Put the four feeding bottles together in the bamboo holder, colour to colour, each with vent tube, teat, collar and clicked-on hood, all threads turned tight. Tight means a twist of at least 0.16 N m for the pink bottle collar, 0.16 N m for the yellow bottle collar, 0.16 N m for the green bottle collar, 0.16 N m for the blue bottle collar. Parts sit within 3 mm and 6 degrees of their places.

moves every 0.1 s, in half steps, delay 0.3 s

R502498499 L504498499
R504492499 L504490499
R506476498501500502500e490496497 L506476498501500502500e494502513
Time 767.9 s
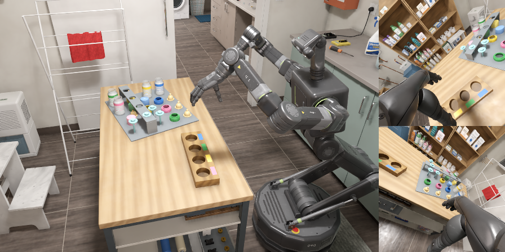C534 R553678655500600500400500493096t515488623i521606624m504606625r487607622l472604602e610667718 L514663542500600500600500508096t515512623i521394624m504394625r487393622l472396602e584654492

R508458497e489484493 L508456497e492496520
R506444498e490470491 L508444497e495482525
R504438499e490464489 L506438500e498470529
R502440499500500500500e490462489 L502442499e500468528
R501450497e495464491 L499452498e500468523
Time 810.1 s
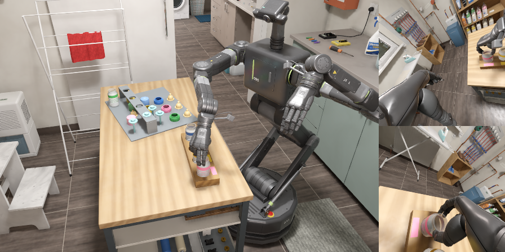C534 R510709500498600500470500405040t515517624i524572625m507572625r490542556l478542551e512657602 L590657489500600500565500576096t515512623i521394624m504394625r487393622l472396602e672650501

R499496503t500499500i500499500m500499500
Ri500501500m500501500
R500490504t500499500i500502500m501502500 L501498502
R495472510500502500500t500499500i500503500m500503500
R485456523500508500500t500498500i500503500m500503500
R461460555498516501500t500493500i500509500m500509500r500500503l500499503
R433478589498522501500t500494500i500510500m500510500r500499504
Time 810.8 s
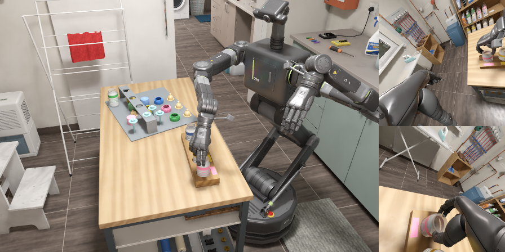C534 R509709500498600501470500405043t515515624i524573625m506573625r490542556l478542551e512657602 L590657489500600500565500576096t515512623i521394624m504394625r487393622l472396602e673650501

R415492610498524501500r500497505l501498506e425494596
R411496616498526501500t500499500r500499506l500499503
R412498614498526501500l500500503
R414498613498526501500r500501503l500500502
R416496612498526501500r500500502
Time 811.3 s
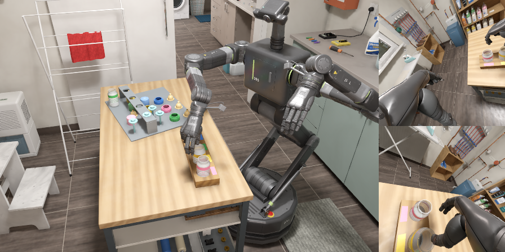C534 R498702515497600499458498409060t515508624i524584625m507584625r490541560l478540554e499652616 L590657489500600500565500576096t515512623i521394624m504394625r487393622l472396602e673650501

R412496614500526500500
R414496613500526500500l501500501
R412498614498526501500
R414496613498526501500
R413498616498526501500l500499501
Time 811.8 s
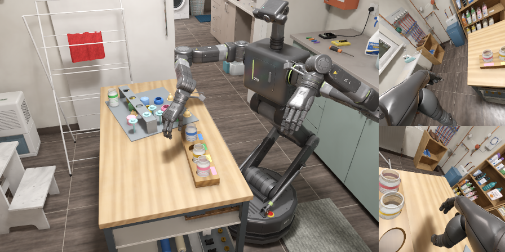C534 R476702542496600498438496421062t515508624i524585625m507585625r490540565l478540558e487651642 L590657489500600500565500576096t515512623i521394624m504394625r487393622l472396602e673650501

R414496613498526501500
R412498614499526503500
R412496614499526503500
R414498613501526502500
R412496614501526502500
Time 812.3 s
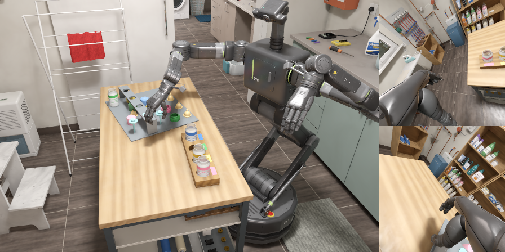C534 R454702570495600497422494437061t515508624i524585625m507585625r490540566l479539559e485652666 L590657489500600500565500576096t515512623i521394624m504394625r487393622l472396602e673650501

R413498611499526503500
R413496611499526503500
R412498614499526503500
R412498614499526503500 L501498502
R414498613499526503500
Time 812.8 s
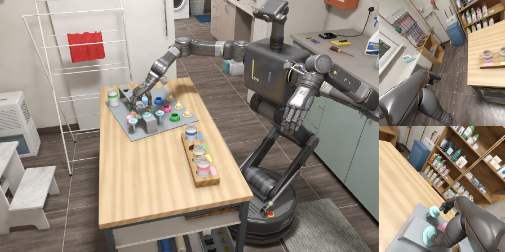C534 R432701598493600497410492456061t515508624i524585625m507585625r490540566l479539560e487652684 L590657489500600500565500576096t515512623i521394624m504394625r487393622l472396602e673650501

R415496610499526503500e508496521
R415496610499526503500e504492511
R413496611500526504500e501498502
R411496612500526504500
R414498609501526502500
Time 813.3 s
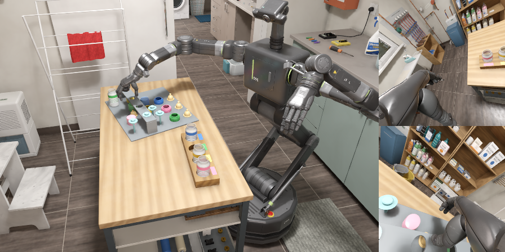C534 R410701626491600498403491477061t515508624i524585625m507585625r490540566l479539560e490653692 L590657489500600500565500576096t515512623i521394624m504394625r487393622l472396602e673650501

R421498602501524502500
R436498581501520504500
R456498555500514504500
R476496528
R488498515501504502500
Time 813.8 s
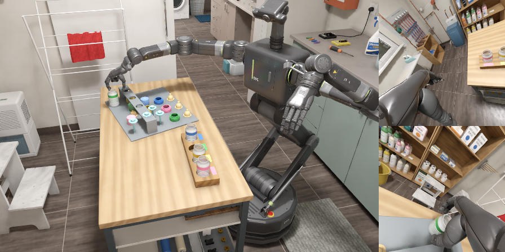C534 R388701653489599500401489499061t515508624i524585625m507585625r490540566l479539560e489653688 L590657490500600500565500576096t515512623i521394624m504394625r487393622l472396602e673650501

hold
hold
hold
hold
hold
